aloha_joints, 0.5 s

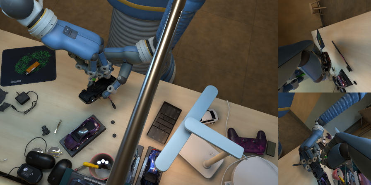R joints 88 40 83 101 114 44 126, 601 -29 227, 13 14 -98, -18 98 12, 0, tips 27 63 197, 42 86 199, 11 89 199, -19 69 90. L joints 107 -5 10 117 -42 66 -98, 605 -7 100, 88 -25 -40, 34 92 17, 32, tips 26 -37 198, 27 -117 199, 11 -72 101, -19 -69 90. Torso joints 328. Camera 1005 231 993, -44 -8 -90, -31 95 6
[1.871, -0.087, 0.181, 2.045, -0.736, 1.157, -1.709, 0.21, 0.026, -0.037, 0.198, 0.027, -0.117, 0.199, 0.011, -0.072, 0.101, -0.019, -0.069, 0.090, 1.532, 0.690, 1.444, 1.770, 1.994, 0.774, 2.192, 0.00, 0.027, 0.063, 0.197, 0.042, 0.086, 0.199, 0.011, 0.089, 0.199, -0.019, 0.069, 0.090, 0.328]

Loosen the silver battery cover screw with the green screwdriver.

[1.872, -0.087, 0.181, 2.046, -0.737, 1.158, -1.709, 0.11, 0.027, -0.064, 0.192, 0.030, -0.089, 0.193, 0.011, -0.073, 0.101, -0.019, -0.068, 0.090, 1.513, 0.578, 1.498, 1.608, 2.113, 1.053, 1.819, 0.00, 0.028, 0.073, 0.194, 0.041, 0.081, 0.197, 0.010, 0.084, 0.197, -0.019, 0.069, 0.090, 0.328]
